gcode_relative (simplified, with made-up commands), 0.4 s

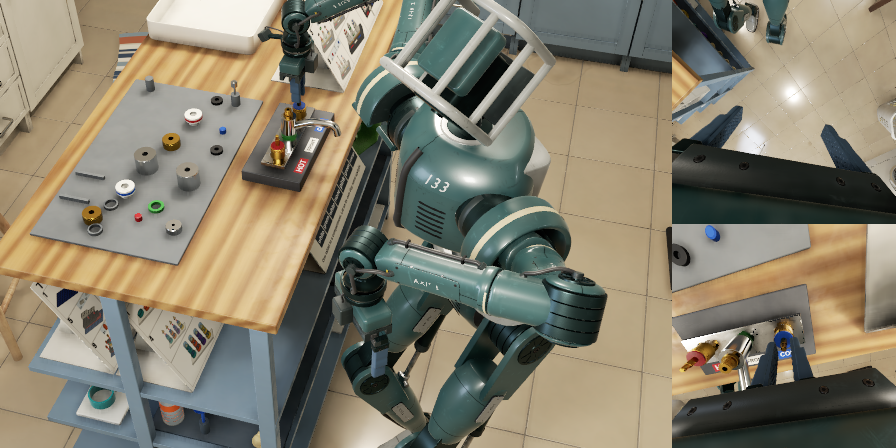R 121 -577 110, 0 -1 -100, -66 -75 0, 19. L 343 236 257, 0 0 -100, 0 100 0, 110. Base. Camera 768 1090 1485, -29 -64 -71, -91 41 0

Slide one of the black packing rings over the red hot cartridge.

T1 G91 G1 X40.4 Y-55.4 Z8.7 A0.0 B0.0 C0.0 S45.7
